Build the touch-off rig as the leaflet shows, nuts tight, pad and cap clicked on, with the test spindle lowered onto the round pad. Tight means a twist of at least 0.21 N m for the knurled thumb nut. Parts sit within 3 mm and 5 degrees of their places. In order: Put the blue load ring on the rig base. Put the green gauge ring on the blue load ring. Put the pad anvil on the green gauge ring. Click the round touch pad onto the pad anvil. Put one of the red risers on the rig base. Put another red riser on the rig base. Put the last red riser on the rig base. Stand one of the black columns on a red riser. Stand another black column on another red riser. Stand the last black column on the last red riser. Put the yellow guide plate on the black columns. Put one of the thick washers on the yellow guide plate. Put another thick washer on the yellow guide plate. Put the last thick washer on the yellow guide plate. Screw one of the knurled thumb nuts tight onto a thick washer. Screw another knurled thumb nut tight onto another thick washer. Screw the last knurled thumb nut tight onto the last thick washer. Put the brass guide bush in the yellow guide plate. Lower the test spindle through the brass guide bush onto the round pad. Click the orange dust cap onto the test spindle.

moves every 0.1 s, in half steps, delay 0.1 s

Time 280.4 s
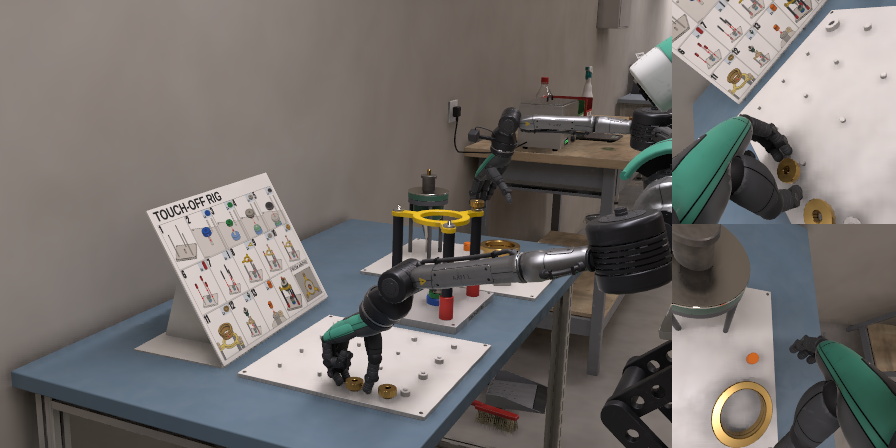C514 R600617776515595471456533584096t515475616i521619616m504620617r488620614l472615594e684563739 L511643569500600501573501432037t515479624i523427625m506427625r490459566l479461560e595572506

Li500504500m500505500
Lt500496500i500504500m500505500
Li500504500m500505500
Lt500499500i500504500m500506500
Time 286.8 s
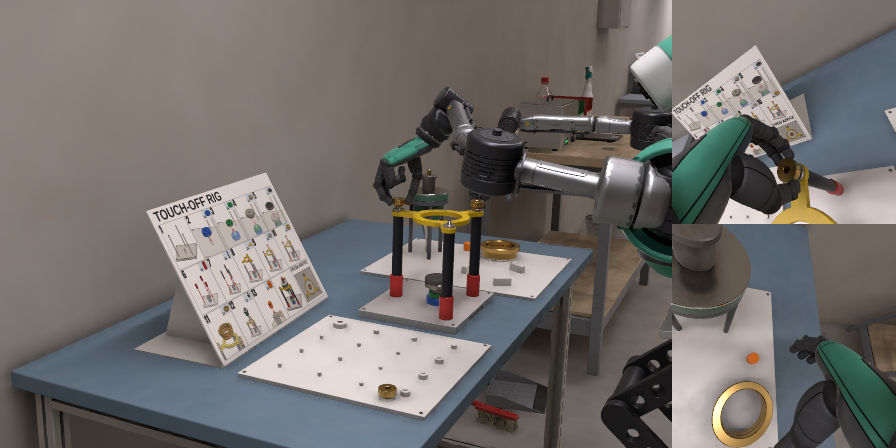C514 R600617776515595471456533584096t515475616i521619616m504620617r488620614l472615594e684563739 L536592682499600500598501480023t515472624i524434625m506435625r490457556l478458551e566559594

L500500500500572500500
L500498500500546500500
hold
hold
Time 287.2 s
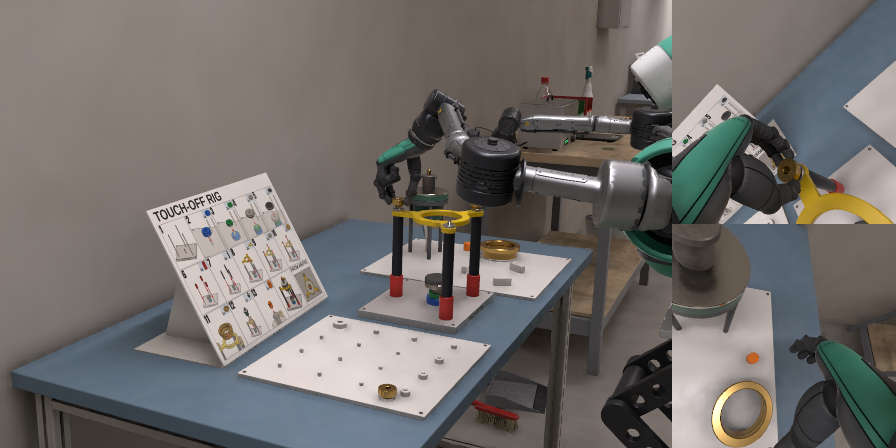C514 R600617776515595471456533584096t515475616i521619616m504620617r488620614l472615594e684563739 L536592682499600500581500442023t515473624i524434625m506435625r490457556l478458551e563561584

hold
Lt499491498i499504499m500506498
L497498503t500497499i500501499m500502499
L479500506t500501500i500499500m500499500
L460500507499498501500t500501500i500498500m500498500
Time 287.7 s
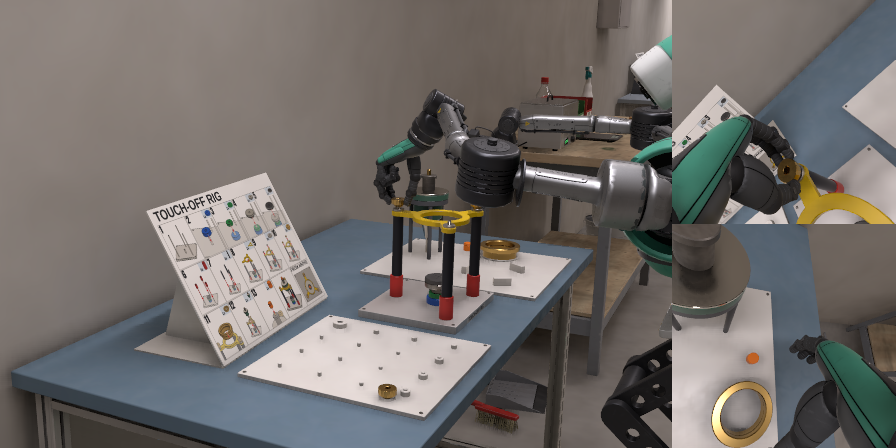C514 R600617776515595471456533584096t515475616i521619616m504620617r488620614l472615594e684563739 L536592682499600500581500442023t515473624i523435625m506435625r490457556l478458551e563561584

L456502506499496501500t500498499i500497500m500497500
L462504506t499492499i500497500m500497500
L469504510501496501500t500490499i500494500m500494500r500501501l500501501
L478502518501496501500t503489499i500493500m500492500r500503503
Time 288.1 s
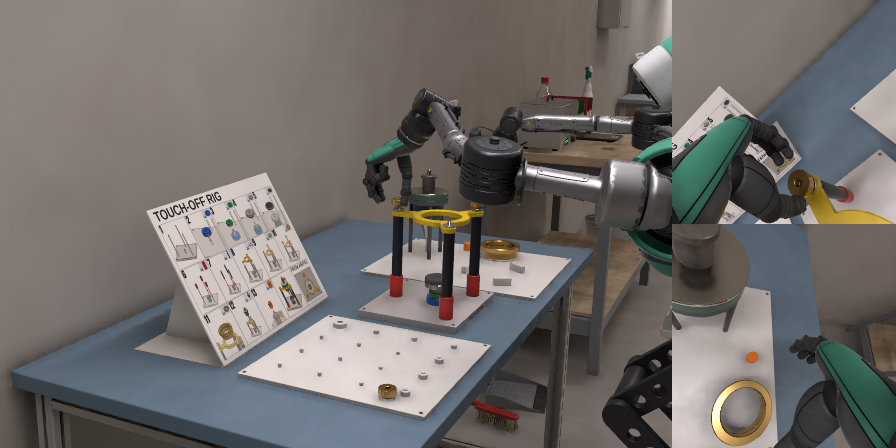C514 R601616776515595471456532584096t515475616i521619616m504620617r488620614l472615594e684563739 L529592683499600499582500443043t513490625i523432625m506433625r490457556l478458551e564561587

L492500527501496501500t506489499i500494500r500502506l501502505
L505500528501496501500t508491499r500501504l501501504
L516500526500496500500t509495499r500500503
L523500519500496500500t510500500r500500502l501501503
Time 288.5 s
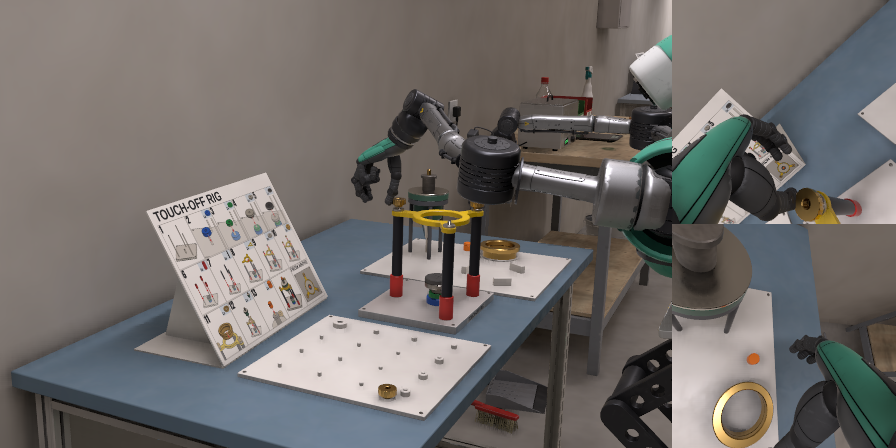C514 R600617776515595471456533584096t515475616i521619616m504620617r488620614l472615594e684563739 L526592687499600500583501445037t509477623i523425625m506425625r490460561l479460555e565561591

L527500511500496500500t509505501r500500502
L527502499500496500500t506509502r500500502
L522502488500496500500t503511502r500500502l500500502
L513500479500494500500t499510502r500500502
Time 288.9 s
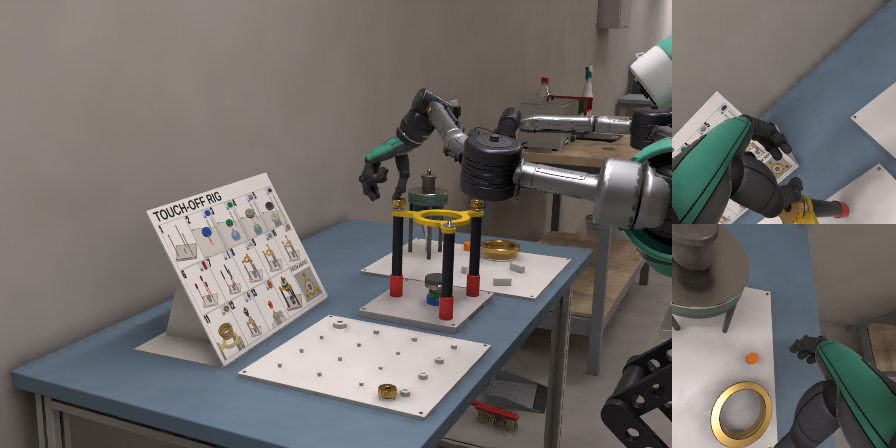C514 R601617776515594471456533584096t515475616i521619616m504620617r488620614l472615594e684563739 L530592690499600500584501446033t519472622i523425625m506425625r490460563l479461558e566561593

L505500476t496508501r500500502e494494479
L499500476500496500500t494507501
L488500476t492504500
L481500480500498500500t490500500
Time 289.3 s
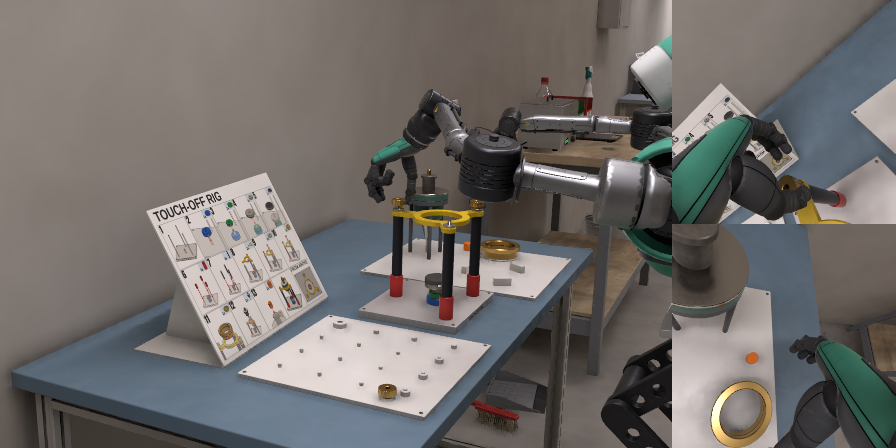C514 R601617776515594471456533584096t515475616i521619616m504620617r488620614l472615594e684563739 L532592686499600500586501449046t523486625i523425625m506425625r490460566l479461559e564560589

L475500488499496499500t491496500
L473500495t492492500
L476500506500496500500t495488499
L481500515t499486499
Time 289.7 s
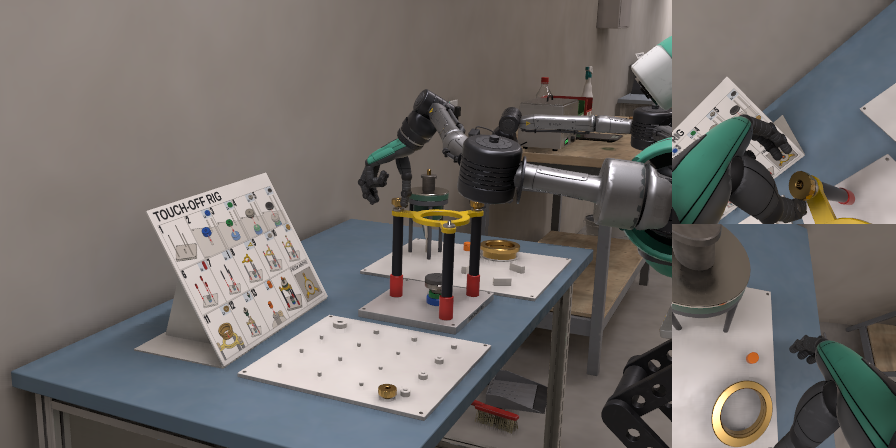C514 R601617776515595471456533584096t515475616i521619616m504620617r488620614l472615594e684563739 L529592683499600499587500451053t512493625i523425625m506425625r490460566l479461559e564561588

L491500522500498500500t503487499
L502498526500496500500t507490500
L512498527t509494500
L519500523501496501500t511498501
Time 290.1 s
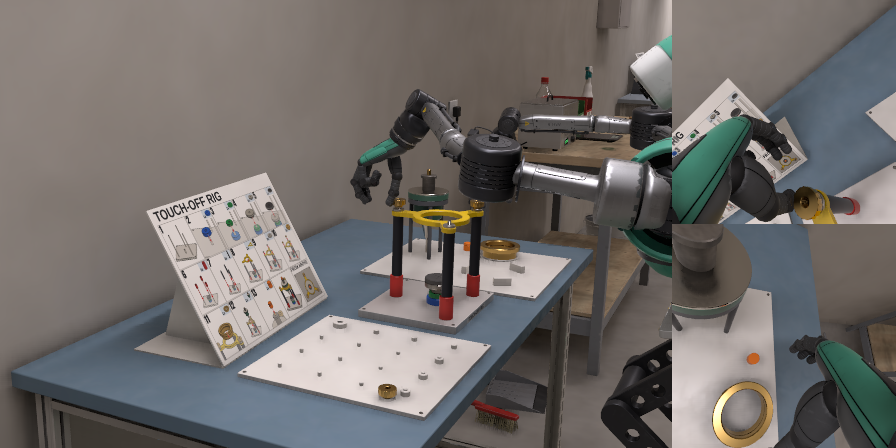C514 R600617776515595471456533584096t515475616i521619616m504620617r488620614l472615594e684563739 L525592685500600499589500454038t506478623i523425625m506425625r490460566l479461559e565561592

L525500515t511504502
L530502505500496500500t510509502
L527502494t506513503
L520502484500496500500t502515502
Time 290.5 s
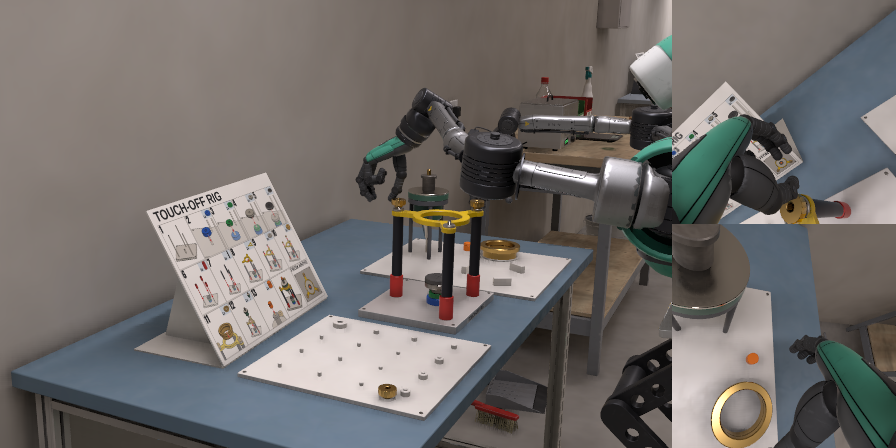C514 R600617776515594471456533584096t515475616i521619616m504620617r488620614l472615594e684563739 L528592689499600500589501455029t516469622i523425625m506425625r490460566l479461559e566560594

L511502476500496500500t498515502
L501502475t494513501
L491500476500496500500t493508500
L482500478t491503500e495496486
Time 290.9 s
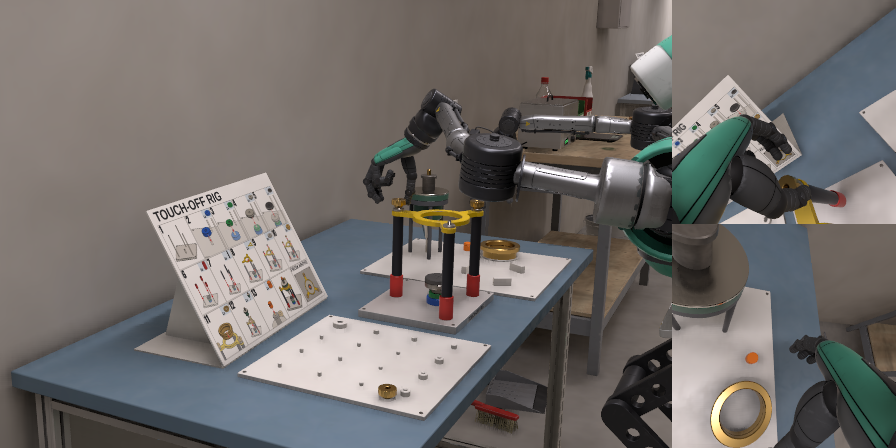C514 R601617776515594471456533584096t515475616i521619616m504620617r488620614l472615594e684563739 L532592686499600500591501457044t524483625i523425625m506425625r490460566l479461559e565561591

L479500487500498500500t492497499e497496494
L476500495500498500500t493493499e500498503
L477498505500496500500t496489499e504496513
L481500512500496500500t499486500
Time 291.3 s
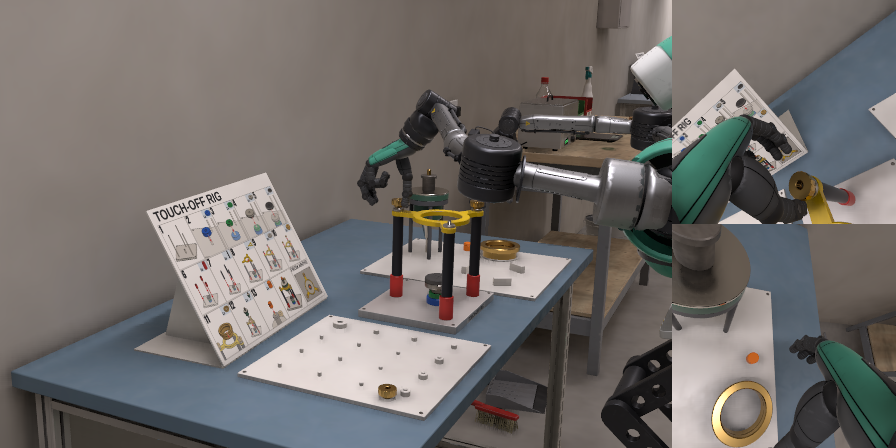C514 R601617776515595471456533584096t515475616i521619616m504620617r488620614l472615594e684563739 L529593682499600500591501460054t513494624i523425625m506425625r490460566l479461559e564560589

L488500519500496500500t503485500
L496498525t507485500
L508498529500496500500t511488500
L516498526t512493500
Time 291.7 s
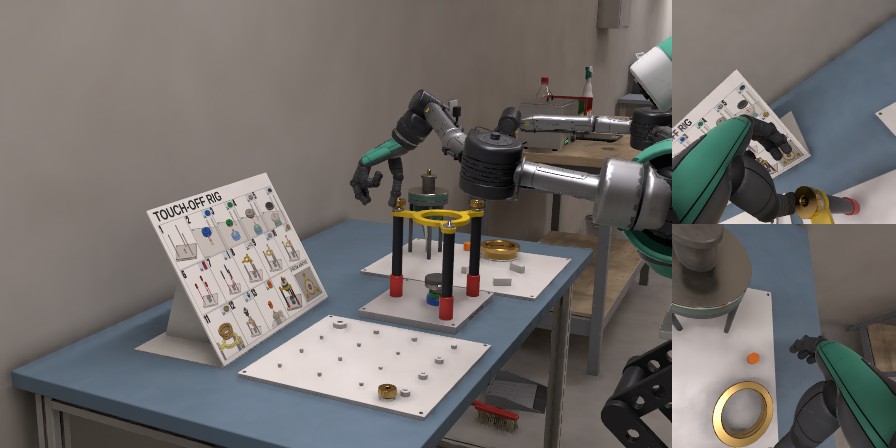C514 R600616776515595471456533584096t515475616i521619616m504620617r488620614l472615594e684563739 L525593684499600500592500462044t507483624i523425625m506425625r490460566l479461559e565560593

L526498519501496501500t513499501
L527498508t510506502
L526500495500496500500t506510502
L519502488t502512502
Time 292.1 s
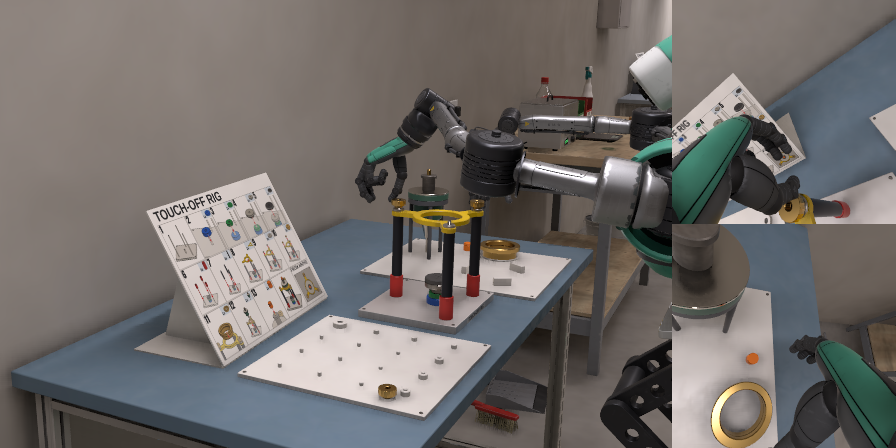C514 R600617776515594471456533584096t515475616i521619616m504620617r488620614l472615594e684563739 L529592688499600500593501464030t519470623i523425625m506425625r490460566l479461559e567560596

L510502488t498514502
L504500493500498500500t494513501
Lt493509500
Lt491505500
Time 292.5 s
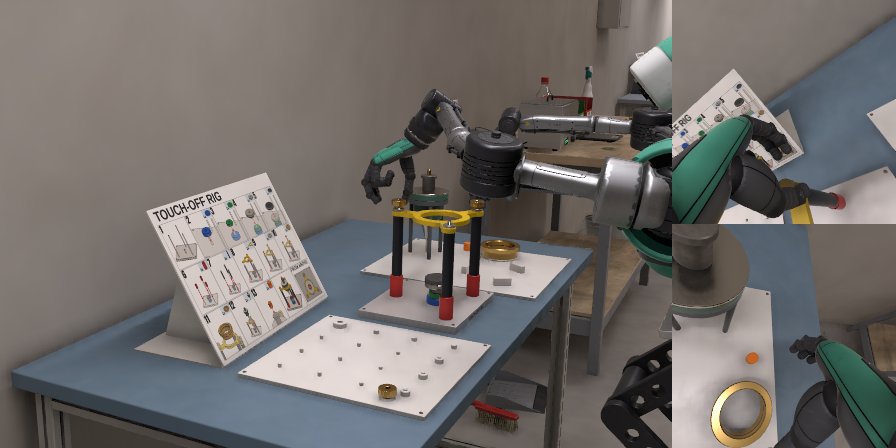C514 R601617776515594471456533584096t515475616i521619616m504620617r488620614l472615594e684563739 L531593687499600500594501465041t524481625i523425625m506425625r490460566l479461559e566560594

L499500496t492502500
L499500487t492499500
L498500480500498500500t493497500
L492500474500496500500t493495499
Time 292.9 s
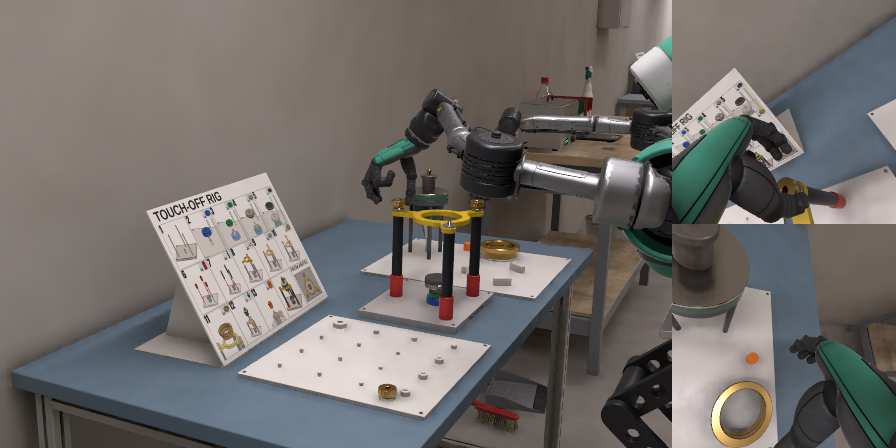C514 R601617776515594471456533584096t515475616i521619616m504620617r488620614l472615594e684563739 L532593686499600500594501466049t518489625i523425625m506425625r490460566l479461559e566560593

L485500475t493492499
L479500484500498500500t494490499
L475500494500496500500t497488499
L477500505t501489499
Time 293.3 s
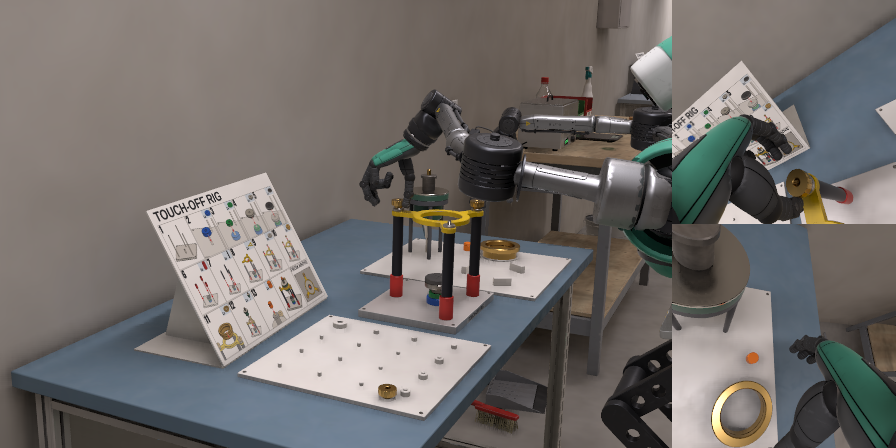C514 R601617776515595471456533584096t515475616i521619616m504620617r488620614l472615594e684563739 L530593681499600500595501468049t510488624i523425625m506425625r490460566l479461559e565560590

L483500514500496500500t504491500
L491498520t507494500
L498498524500496500500t509495500
L506500527t510498500
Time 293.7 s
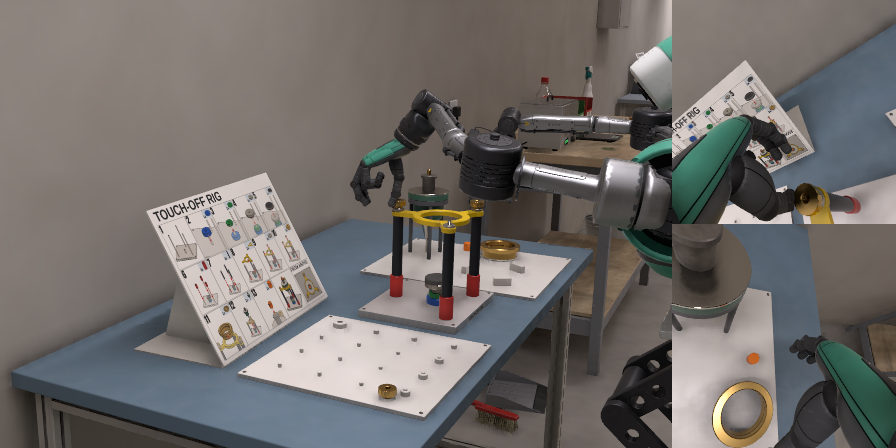C514 R600617776515595471456533584096t515475616i521619616m504620617r488620614l472615594e684563739 L526593682499600499596501471040t507480623i523425625m506425625r490460566l479461559e565560593

L515500525500496500500t511502501
L522502518t510507502e507492513
L528502509500496500500t508511502
L527502497t504514502
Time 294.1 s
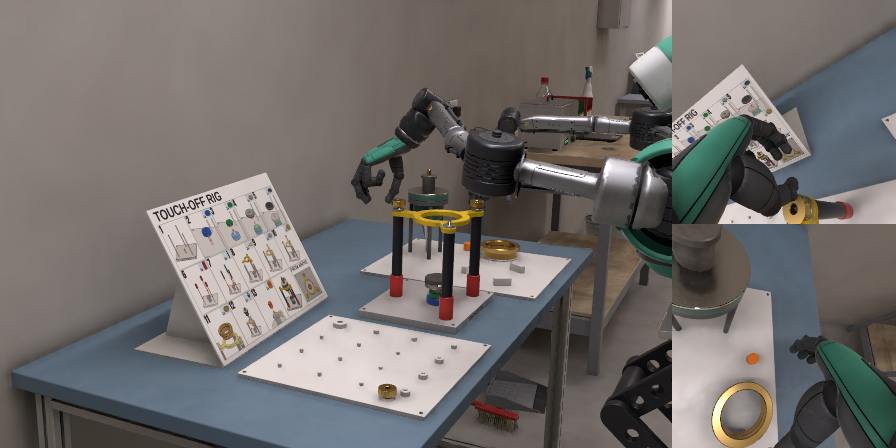C514 R600617776515595471456533584096t515475616i521619616m504620617r488620614l472615594e684563739 L526593687499600499596500473030t515470622i523425625m506425625r490460566l479461559e567559597

L522502488500496500500t500515502
L513502479t496513502
L506500475500496500500t494508501
L495500474t493504500
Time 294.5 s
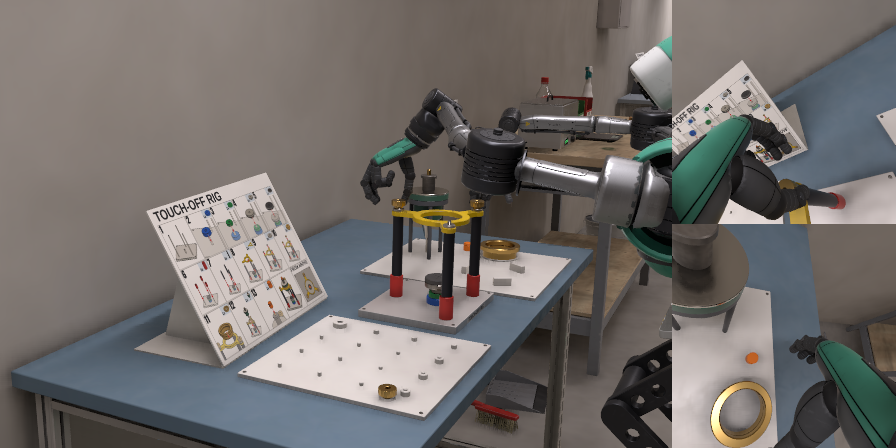C514 R601617776515594471456533584096t515475616i521619616m504620617r488620614l472615594e684563739 L531593686499600500597501475045t523485625i523425625m506425625r490460566l479461559e567559595

L488500478500498500500t492499500
L482500484500496500500t493495500
L478500491t495492500
L476500501500496500500t497489499
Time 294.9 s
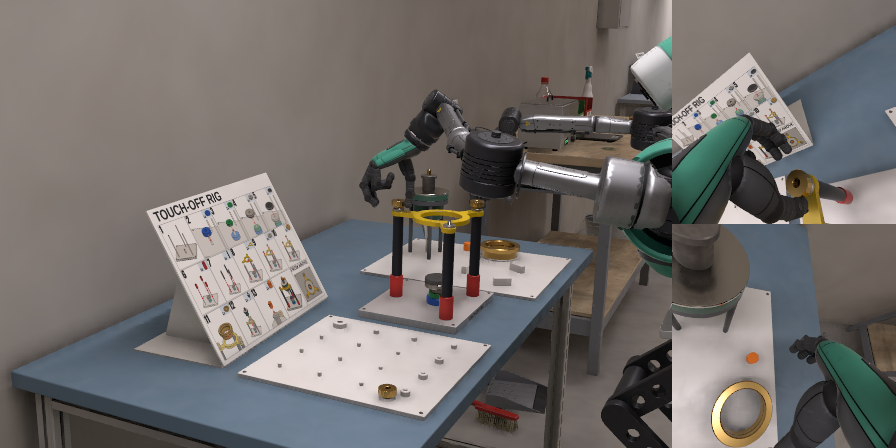C514 R601617776515595471456533584096t515475616i521619616m504620617r488620614l472615594e684563739 L530593681499600500597501477053t516493625i523425625m506425625r490460566l479461559e565559592

L478498509t501487499
L484498518500496500500t504486499
L491498525t508487500
L503500530501496501500t511489500
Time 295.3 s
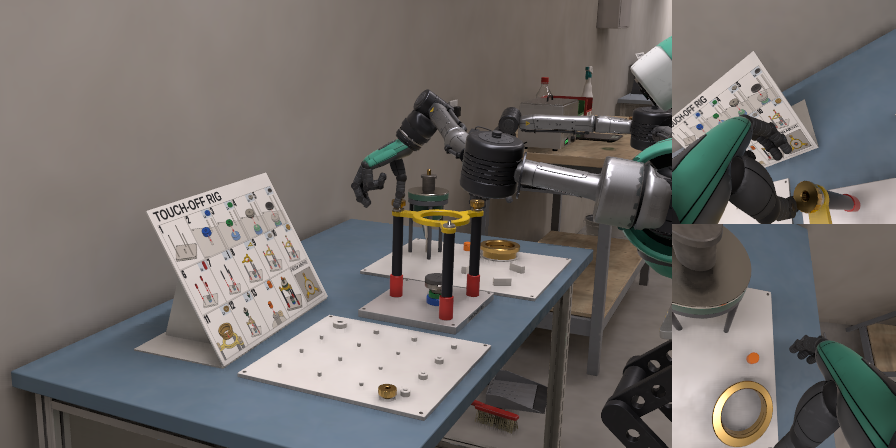C514 R600617776515595471456533584096t515475616i521619616m504620617r488620614l472615594e684563739 L526593681499600499598500480046t506486623i523425625m506425625r490460566l479461559e566560594

L513500529t513494500
L522500523500496500500t512501501
L525500512500496500500t510508502
L527502502500496500500t506511502
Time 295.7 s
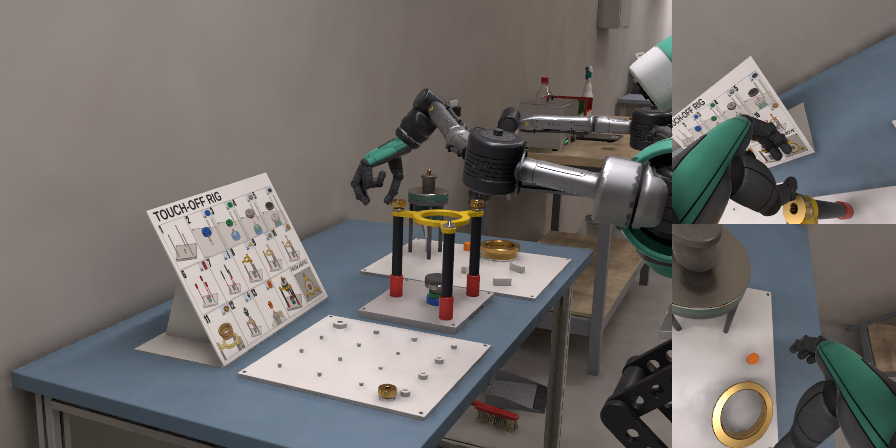C514 R600617776515594471456533584096t515475616i521619616m504620617r488620614l472615594e684563739 L526593686499600499598501482029t516469622i523425625m506425625r490460566l479461559e568559599

L523502489t502513502
L515500481500496500500t497512502
L508500476t494512501
L499500476500496500500t492509501e492496477
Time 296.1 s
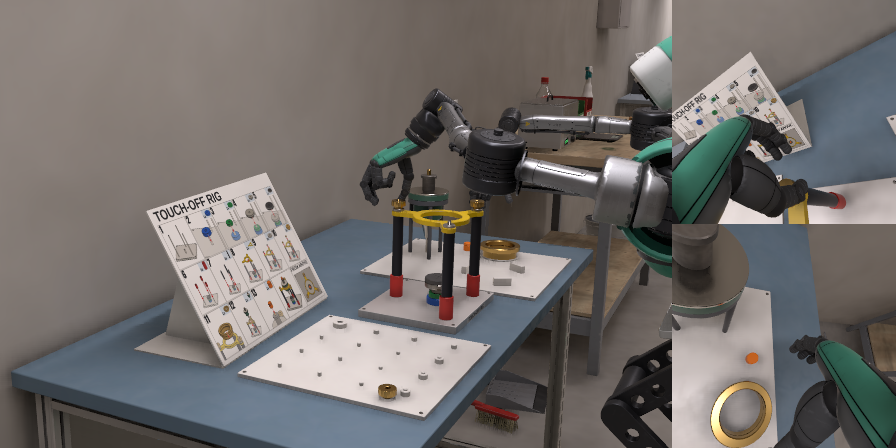C514 R601617776515594471456533584096t515475616i521619616m504620617r488620614l472615594e684563739 L531593685499600499599501485039t524479624i523425625m506425625r490460566l479461559e567559597

L491500476t491505500e494492479
L482498478500498500500t490499500e495496486
L478500485500496500500t490494500
L475502496t492490499
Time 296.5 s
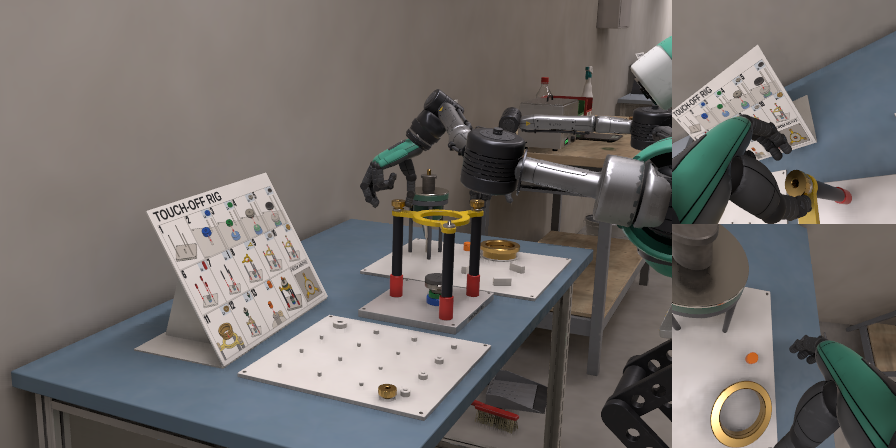C514 R601617776515594471456533584096t515475616i521619616m504620617r488620614l472615594e684563739 L531593681499600499599501487053t520493625i523425625m506425625r490460566l479461559e566559593

L476500506500496500500t496487499
L483500516t501487499
L489498524500496500500t506487500
L499498525t510489501
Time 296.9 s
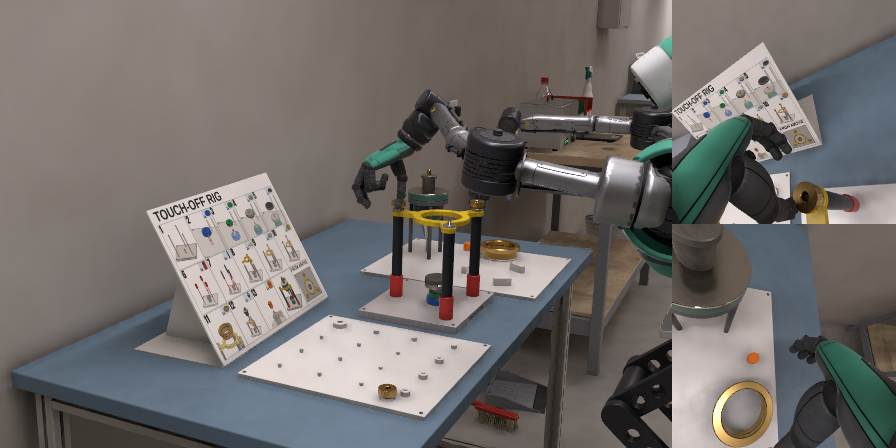C514 R600617776515595471456533584096t515475616i521619616m504620617r488620614l472615594e684563739 L526593681500600499599500490047t504487623i523425625m506425625r490460566l479461559e567559595

L510498529501498501500t513493501
L518502525501496501500t514500501
L523502519t513506502
L520502509t510511502
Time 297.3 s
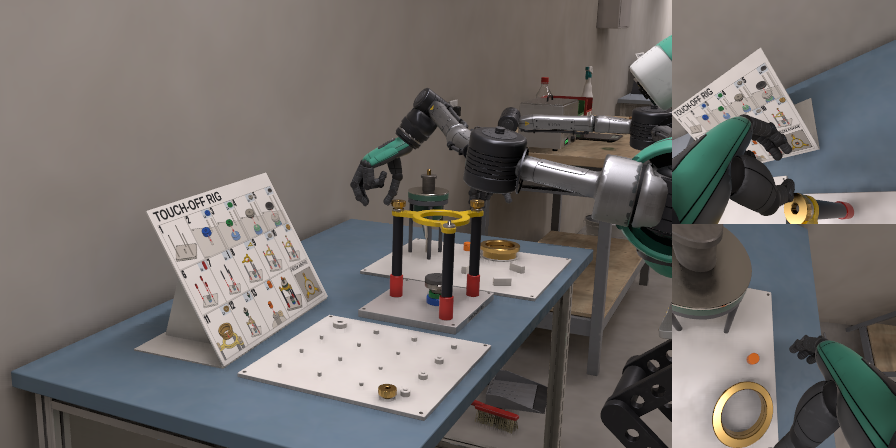C514 R600617776515595471456533584096t515475616i521619616m504620617r488620614l472615594e684563739 L526593685499600500600501492029t512468622i523425625m506425625r490460566l479461559e569559600

Lt506515502
Lt500514502
L501500499t497511501
Lt495507501
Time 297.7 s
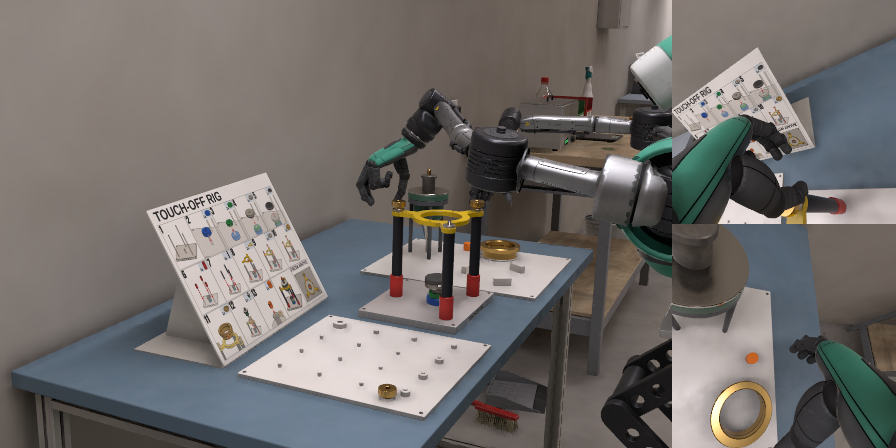C514 R601617776515594471456533584096t515475616i521619616m504620617r488620614l472615594e684563739 L528593686499600500600501492041t523481624i523425625m506425625r490460566l479461559e569559601

Lt494504500
L503500509t493502500
L508498520t492501500
L519498518500500500500t493500499
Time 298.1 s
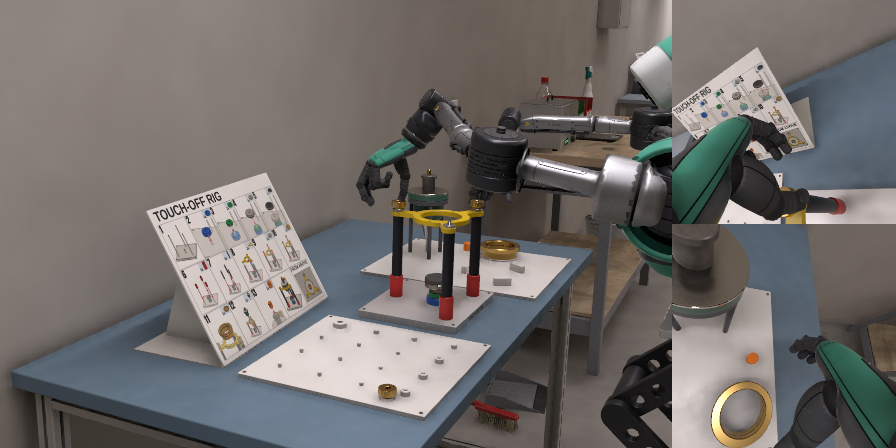C514 R600617776515594471456533584096t515475616i521619616m504620617r488620614l472615594e684563739 L528594687499600500600501493046t519486625i523425625m506425625r490460566l479461559e570559602

L533498500t498497499
L533500477t501496499
L525502460t502496500e479496457
L514502462
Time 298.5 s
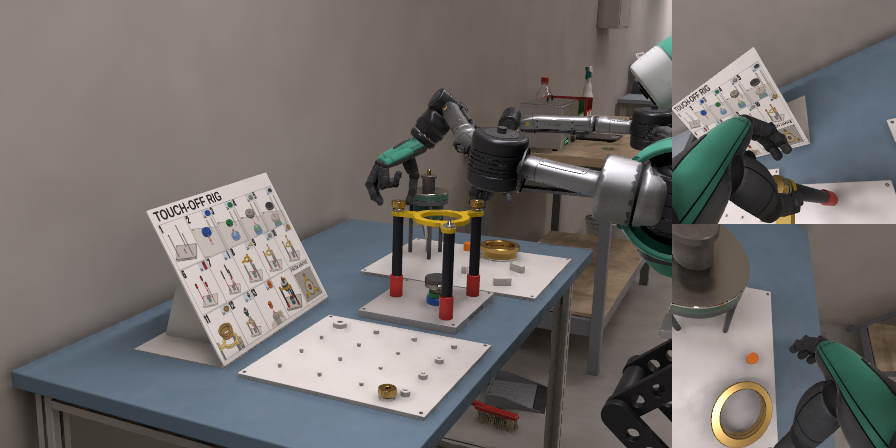C514 R600617776515594471456533584096t515475616i521619616m504620617r488620614l472615594e684563739 L534594687499600500600501493044t514484624i523425625m506425625r490460566l479461559e569559601

hold
hold
hold
hold
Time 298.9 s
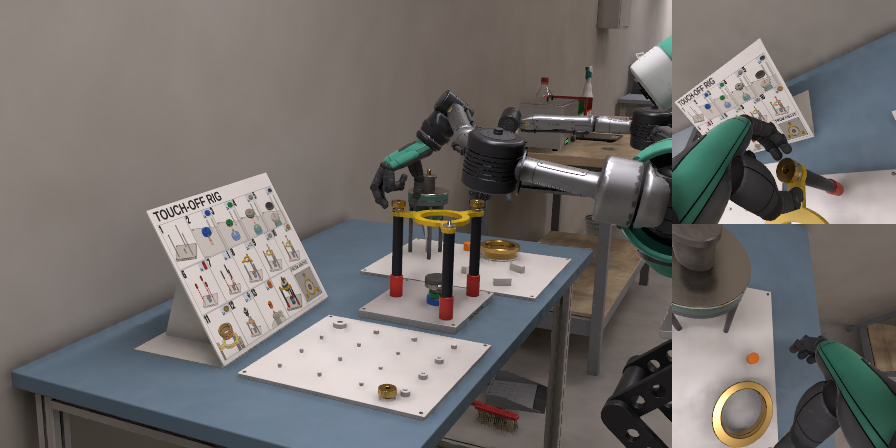C514 R600617776515595471456533584096t515475616i521619616m504620617r488620614l472615594e684563739 L535594682499600500600501493042t515481624i523425625m506425625r490460566l479461559e567559596

L501498499500488500500t500496500i500504500m500504500
L500498497500478500500
L500498500500484500500t500496500i500504500m500504500
Lt500496500i500504500m500504500
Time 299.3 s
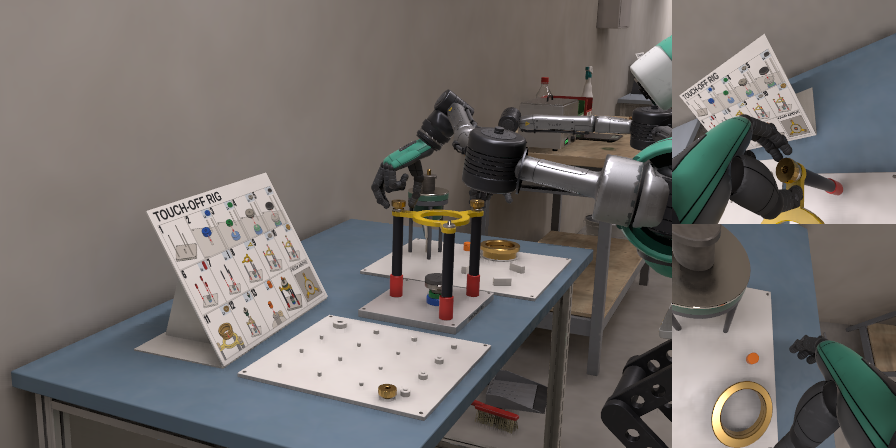C514 R600617776515595471456533584096t515475616i521619616m504620617r488620614l472615594e684563739 L536594682499600500600501498038t515480624i523427625m506427625r490460566l479461559e568559598

Li500504500m500504500
Lt500496500i500504500m500504500
L501500499t500496500i500504500m500504500
Li500504500m500504500
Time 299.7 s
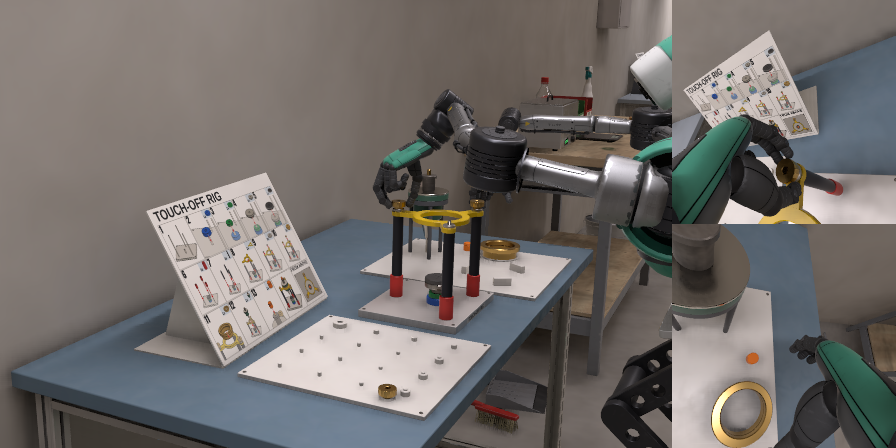C514 R600617776515595471456533584096t515475616i521619616m504620617r488620614l472615594e684563739 L535594682499600500600501503028t515475624i523432625m506432625r490460566l479461559e568558599

Lt499501500i500502500m500499500
Lt500488497i499505499m500505498r500500499l500500499
Lt502476492i499510497m500511495r500500497l500500498
Lt503471490i498513496m500514495l501500497
Lt502478493i499510497m500511496r500500497
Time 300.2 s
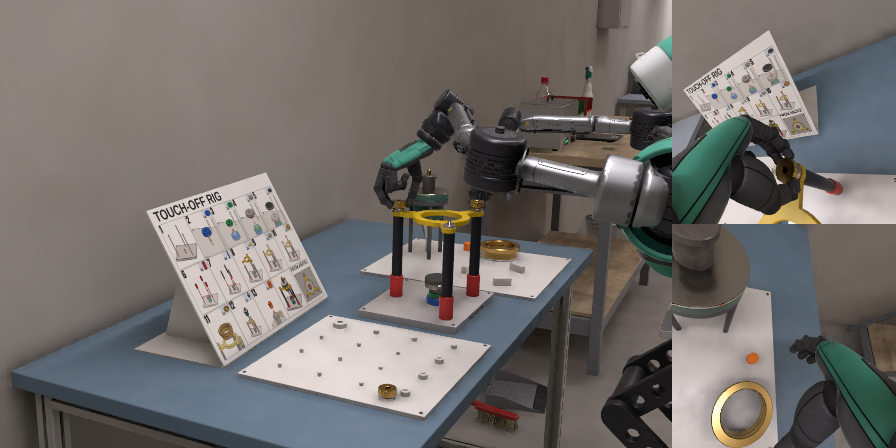C514 R600617776515594471456533584096t515475616i521619616m504620617r488620614l472615594e684563739 L536594682499600500600501503022t516472624i524435625m506434625r490460564l479461558e568559598

Li498511497m499512496r500500497l501499497
L500498500500502500500r500500497
L500498500500516500500t502478493r500500497l500500498
L500500500500532500500r500500497l500500498
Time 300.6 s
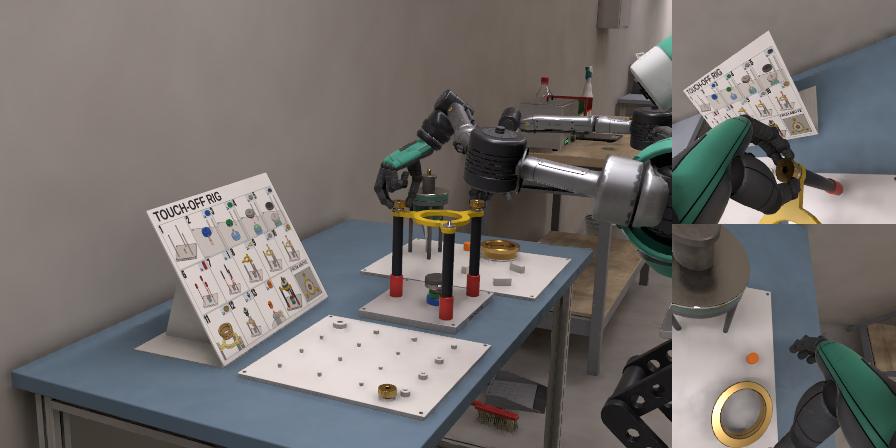C514 R600617776515594471456533584096t515475616i521619616m504620617r488620614l472615594e684563739 L536594682499600499600501501022t516472624i523435625m506434625r490460561l479460555e568559598

L500500500500542500500
L500500500500542500500
L500500500500542500500t499474491i499512496m500512495r500499498l500499499
L500498500500542500500t499471489i499514495m500513494e488504464
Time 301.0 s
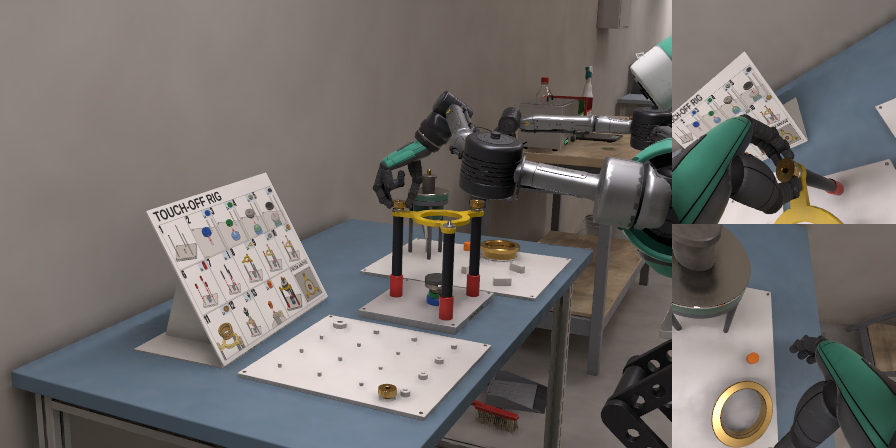C514 R600617776515595471456533584096t515475616i521619616m504620617r488620614l472615594e684563739 L536594682499600499596501473022t518472624i523435625m505435625r490460558l479460553e565560592

L500498500500544500500t499468487i498515495m500515494l500499499
L500498500501544499500r499499499l500499499
L500498500501542499500
L500500500500542500500t498469487r500498499l500499499
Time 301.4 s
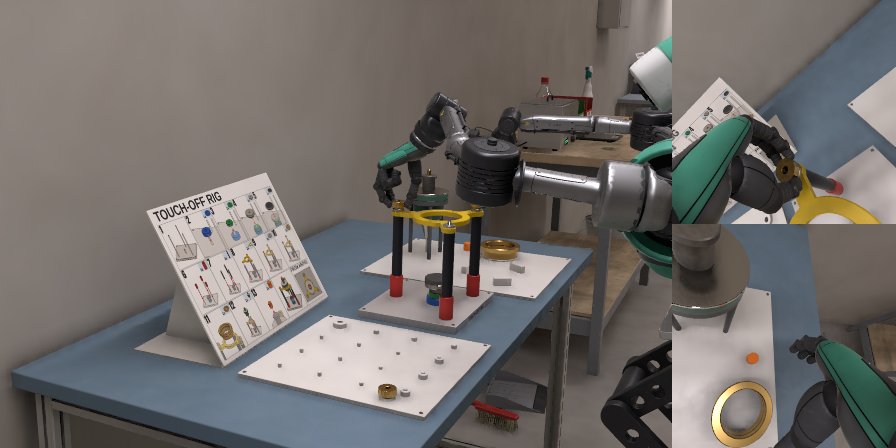C514 R600617776515595471456533584096t515475616i521619616m504620617r488620614l472615594e684563739 L536594682499600499583500445021t518471624i523436625m505436625r490459557l478459551e563561585

L499500501500542500500
L499500501500542500500e498506477
L499498501501542499500
L499500501501544499500t496469487r499499500
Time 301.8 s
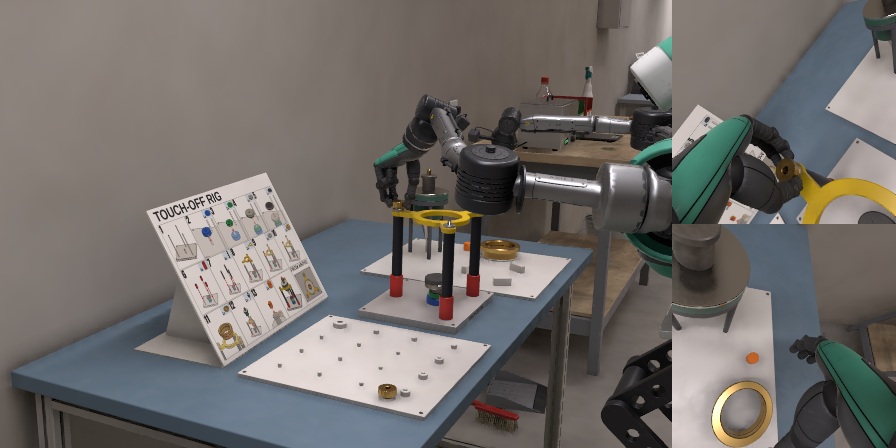C514 R600617776515595471456533584096t515475616i521619616m504620617r488620614l472615594e684563739 L536594682498600499564500423021t519472624i523435625m505436625r490457556l478458551e562564581

L501500501501544499500
L501500501500542500500
L501500501500532500500t494468486i499516494m501512494
L501498501500522500500
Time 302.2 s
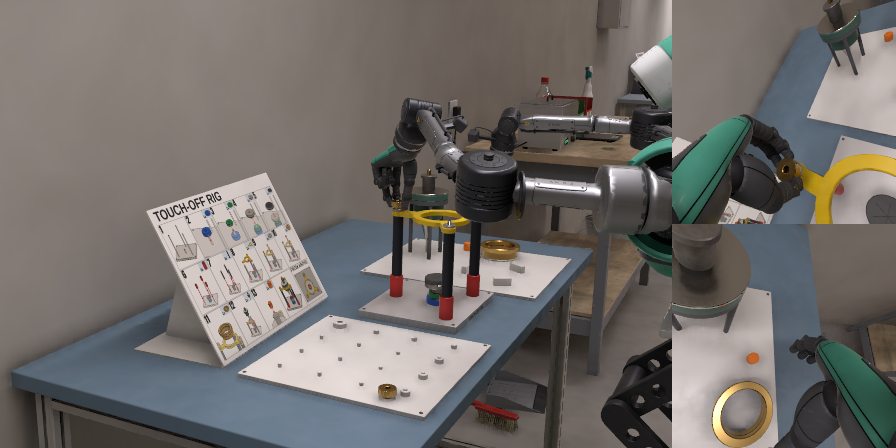C514 R600617776515595471456533584096t515475616i521619616m504620617r488620614l472615594e684563739 L535594682499600500538500408021t520472624i523435625m505437625r490457556l478458551e562566579

L503498503500516500500
L503498503500516500500t493469487
L500498503500516500500
L500498503500516500500
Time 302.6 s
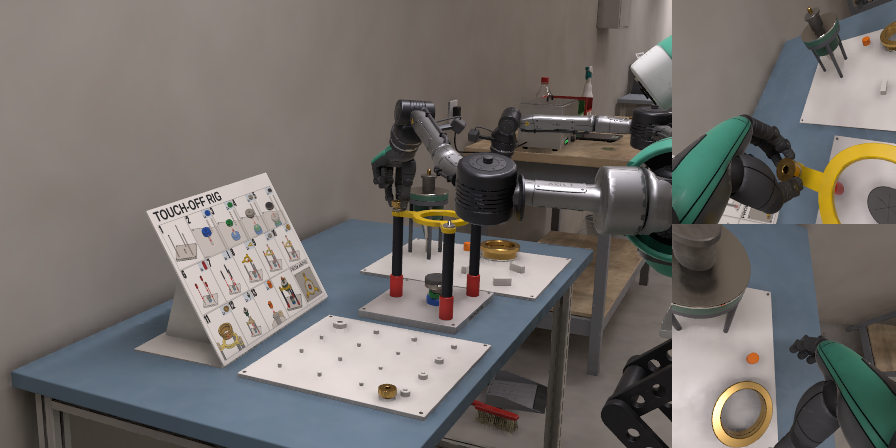C514 R600617776515595471456533584096t515475616i521619616m504620617r488620614l472615594e684563739 L536594682498600500527500404020t519471624i525436625m505436625r490457556l478458551e562567580

L501498501500514500500
L501498501501514499500t492469487i497514496
L501498501501516499500
L501498501500516500500
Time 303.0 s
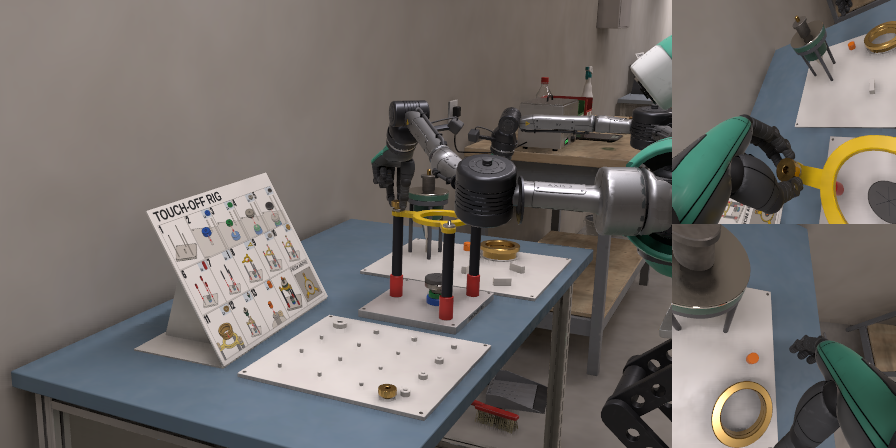C514 R600617776515595471456533584096t515475616i521619616m504620617r488620614l472615594e684563739 L536594682499600500518501402020t519471624i524436625m506436624r490457556l478458551e562568580

L500500503500516500500t491469487i497515495
L501500504500518500500
L500500503500526500500
L500500503500534500500
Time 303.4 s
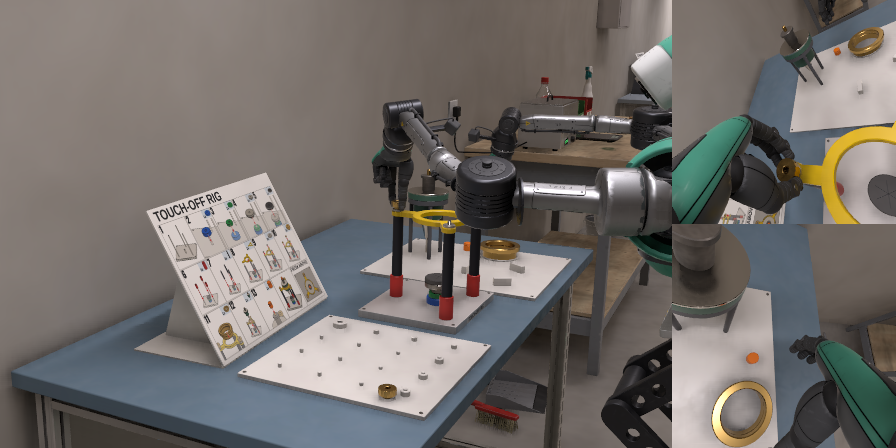C514 R601617776515595471456533584096t515475616i521619616m504620617r488620614l472615594e684563739 L536594682499600501506501400021t519472624i523436625m505436624r490457556l478458551e562569582

L500500503500532500500t490468486
L503500503500524500500
L500500500500496500500
hold
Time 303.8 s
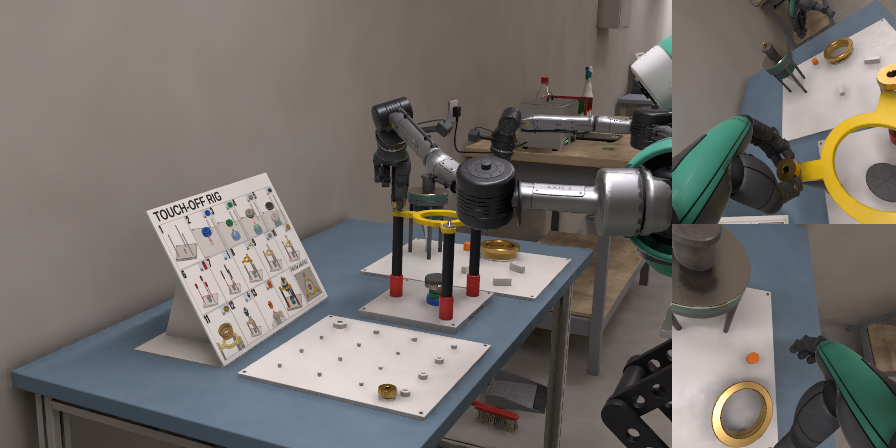C514 R600617776515595471456533584096t515475616i521619616m504620617r488620614l472615594e684563739 L535594682499600501488501401021t519472624i523436625m505437624r490457556l478458551e563570585

Lt489468486m501512495
hold
hold
Lt496476491i499512496m500510496
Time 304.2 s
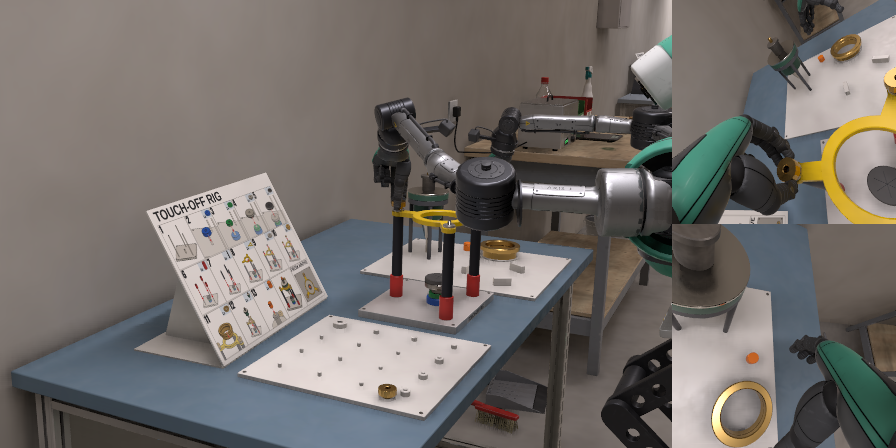C514 R600617776515595471456533584096t515475616i521619616m504620617r488620614l472615594e684563739 L535594682498600502494501400019t507470623i524435625m507436625r490457556l478458551e562570583

L503502500t512498501i499504499m499502499
L506498497t513514506i500498500m499496501
L509496495t511514505i499497500m499494501
L510494496t510511503i499497500m500494501
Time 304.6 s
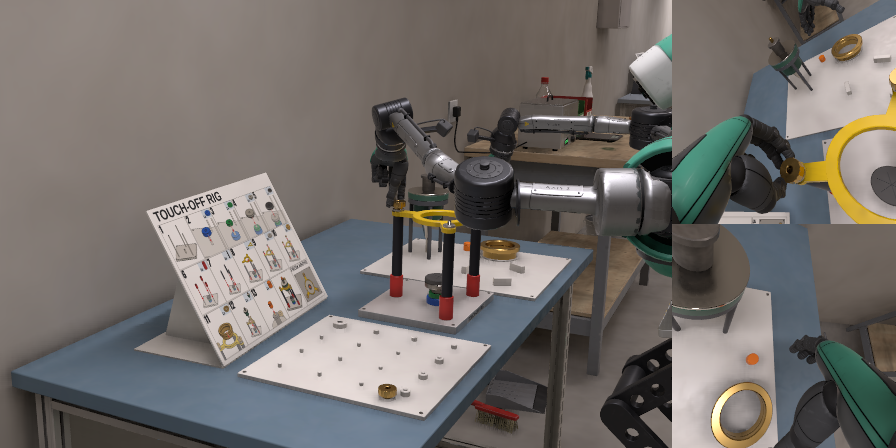C514 R600617776515594471456533584096t515475616i521619616m504620617r488620614l472615594e684563739 L534594683498600502493501400016t503467622i524435625m506438624r490457556l478458551e562570584

L506488497t511505501i500498500m500496500
L501468499500498500500t509506500i500495500m500494500r500501501l500501501
L499448493500494500500t507507500i500494500m500493500r500500503
L496454457500486500500t501504501i500496500m500495501r500501504l501502505
